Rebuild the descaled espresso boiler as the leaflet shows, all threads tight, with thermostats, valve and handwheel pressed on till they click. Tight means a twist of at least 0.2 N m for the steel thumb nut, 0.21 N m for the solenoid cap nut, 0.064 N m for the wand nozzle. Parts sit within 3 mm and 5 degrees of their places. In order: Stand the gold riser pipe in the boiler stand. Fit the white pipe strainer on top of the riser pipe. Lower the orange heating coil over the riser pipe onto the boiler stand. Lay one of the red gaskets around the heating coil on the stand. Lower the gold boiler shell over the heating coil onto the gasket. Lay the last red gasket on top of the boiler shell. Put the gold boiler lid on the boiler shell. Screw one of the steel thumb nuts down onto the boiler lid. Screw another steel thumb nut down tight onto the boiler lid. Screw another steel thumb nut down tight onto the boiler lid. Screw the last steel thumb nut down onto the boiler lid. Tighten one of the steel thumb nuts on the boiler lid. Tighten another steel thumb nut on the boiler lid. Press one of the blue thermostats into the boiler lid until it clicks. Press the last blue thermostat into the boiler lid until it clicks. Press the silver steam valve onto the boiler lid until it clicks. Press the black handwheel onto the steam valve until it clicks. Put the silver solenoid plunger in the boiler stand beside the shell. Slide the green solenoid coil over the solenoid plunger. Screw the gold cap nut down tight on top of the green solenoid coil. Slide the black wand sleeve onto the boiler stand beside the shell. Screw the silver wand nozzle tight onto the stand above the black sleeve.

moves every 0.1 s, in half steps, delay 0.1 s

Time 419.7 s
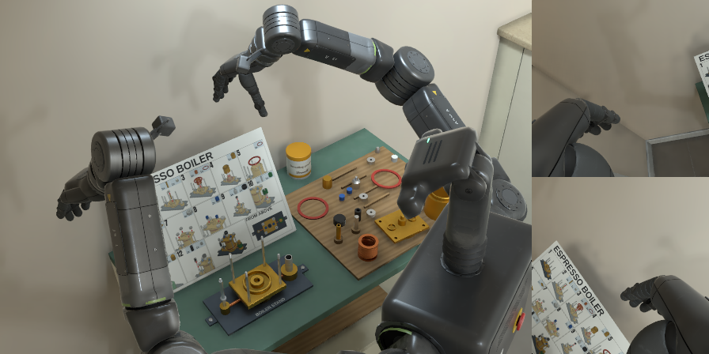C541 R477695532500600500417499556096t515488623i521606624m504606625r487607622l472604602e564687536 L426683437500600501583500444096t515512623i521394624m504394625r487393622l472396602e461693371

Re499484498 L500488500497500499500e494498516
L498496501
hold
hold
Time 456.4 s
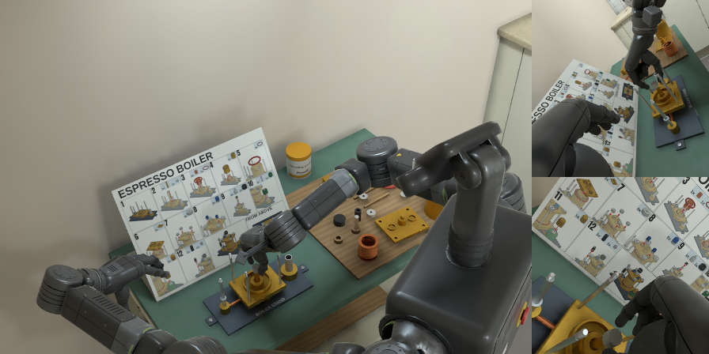C541 R480792502500600502440499580017t515525624i515569625m506544573r490540566l479539560e554742534 L423767464519596521439528426096t515512623i521394624m504394625r487393622l472396602e460733397

R504434500500498500500t500485500i500515500m500499501
R512418502500494500500e501456514
R538418515500482500500
R566436526498470499500
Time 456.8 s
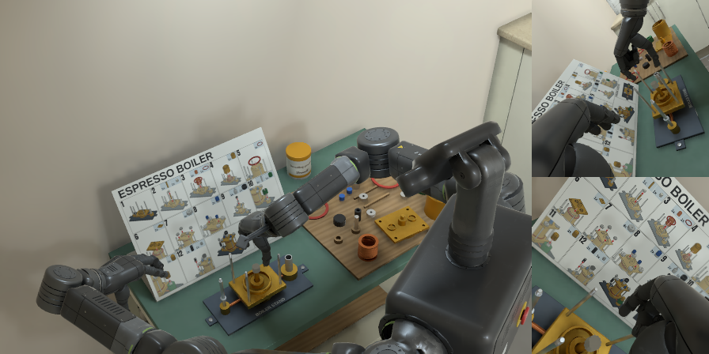C541 R481778502500600502437499578040t515510625i515585626m506543574r490540566l479539560e554737536 L422767464519596521439528426096t515512623i521394624m504394625r487393622l472396602e460733397

R589474537498460499500
R600510538498454499500
R605532539498452499500
R604538540500452500500e662490535
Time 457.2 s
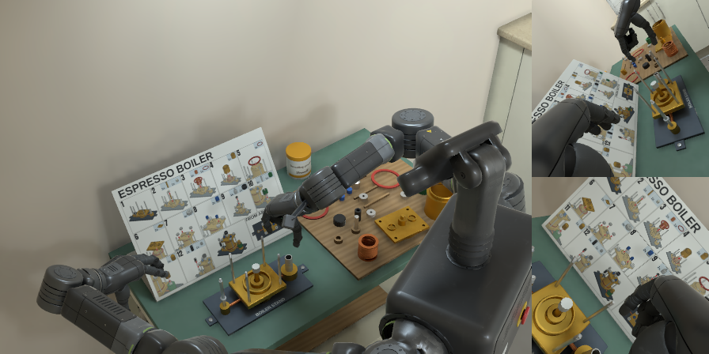C541 R499775509500600501418499557041t515509624i515585625m506543574r490540566l479539560e574733547 L423767464519596521439528426096t515512623i521394624m504394625r487393622l472396602e460733397

R602540539500452500500
R598538537498452499500
R600538538498452499500
R602540539498452499500
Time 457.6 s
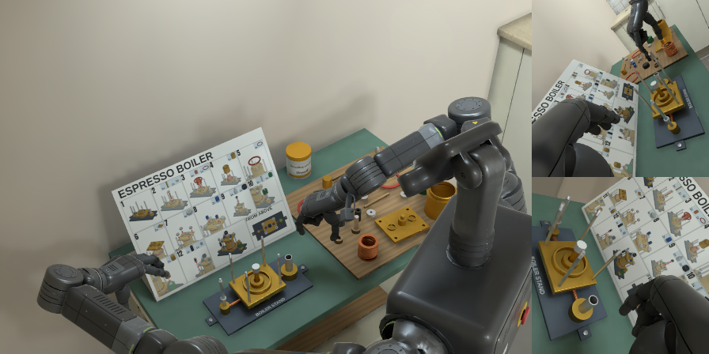C541 R519783518500600501403500526041t515509624i515585625m506543574r490540566l479539560e608730551 L423767464519596521439528426096t515512623i521394624m504394625r487393622l472396602e460734397

R601540537498452499500
R597538537500452500500
R589538534500456500500
R576538532500462500500
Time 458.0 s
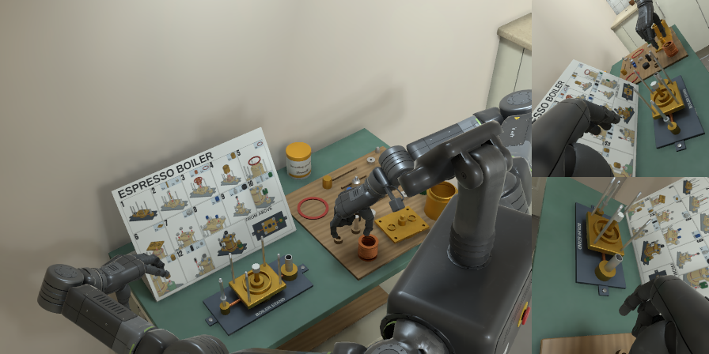C541 R540792525500600500400500492041t515509624i515585625m506543574r490540566l479539560e635722545 L423767464519596521439528426096t515512623i521394624m504394625r487393622l472396602e460733398

R553532521499474502500
R531526511502484501500
R512514502
hold
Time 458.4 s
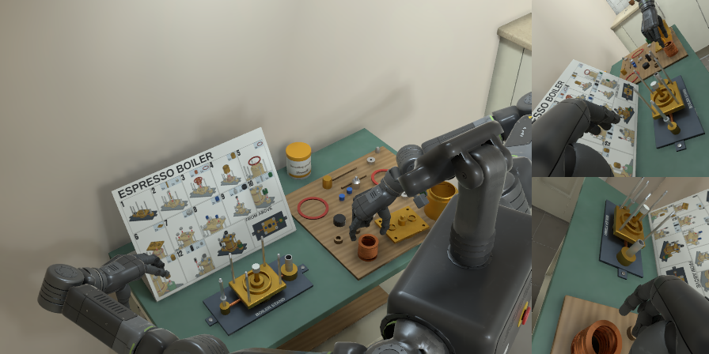C541 R550799530500600500403500476041t515509624i515585625m506543574r490540566l479539560e643718540 L423767464519596521439528426096t515512623i521394624m504394625r487393622l472396602e460733398

hold
hold
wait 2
R499496495
hold
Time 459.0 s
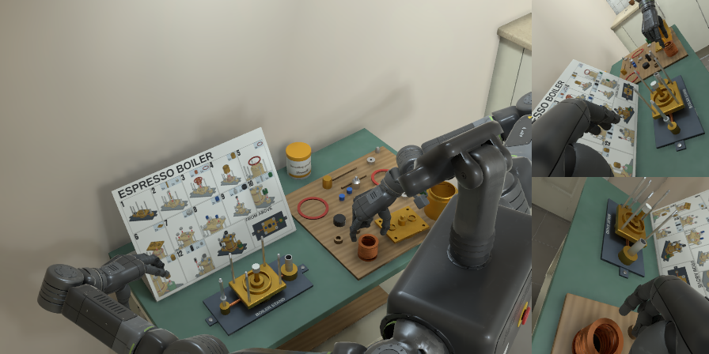C541 R550799530500600500403500476041t515509624i515585625m506543574r490540566l479539560e643719540 L423767464519596521439528426096t515512623i521394624m504394625r487393622l472396602e460733398

hold
hold
R502510497
R502524497497498501500
R502530497
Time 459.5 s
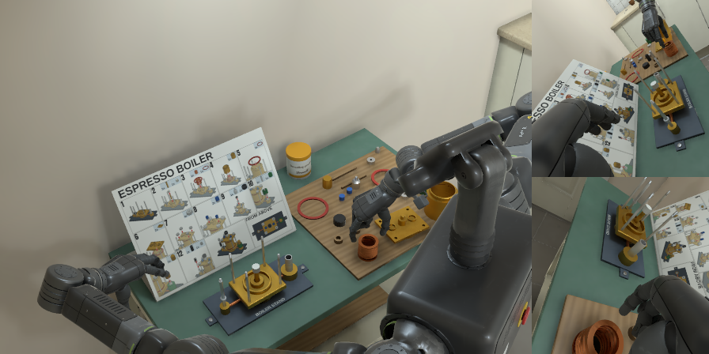C541 R550799529500600500403500476041t515509624i515585625m506543574r490540566l479539560e643719540 L423767464519596521439528426096t515512623i521394624m504394625r487393622l472396602e460733398

R501524498500500500500
R501514498
hold
hold
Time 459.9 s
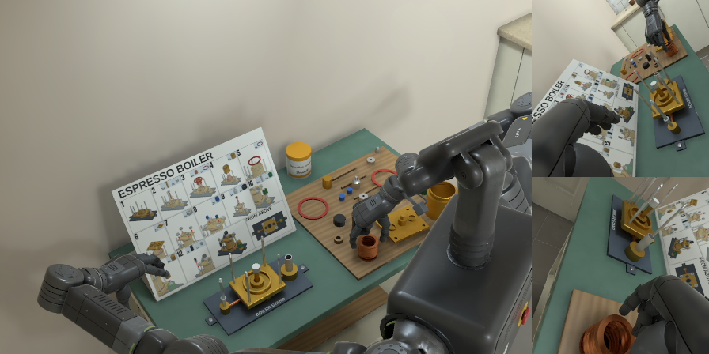C541 R550805529500600500403500475041t515509624i515585625m506543574r490540566l479539560e641720541 L423767464519596521439528426096t515512623i521394624m504394625r487393622l472396602e460733398

hold
Rt500506500i500495500
hold
hold
Rt500503500i500495500
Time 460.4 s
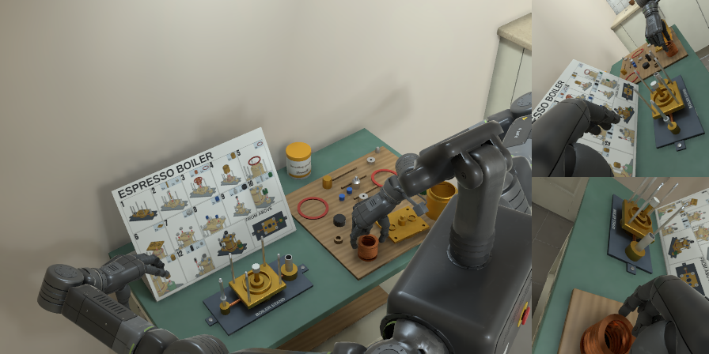C541 R550805529500600500403500475035t515513625i515581626m506543574r490540566l479539560e641720541 L423767464519596521439528426096t515512623i521394624m504394625r487393622l472396602e460733398

Rt500503500i500495500
Rt500503500i500495500
Rt500499500i500499500
Rt500504499i500495499l500500499
Rt501510498i501489498m500500497r500500497l501501498
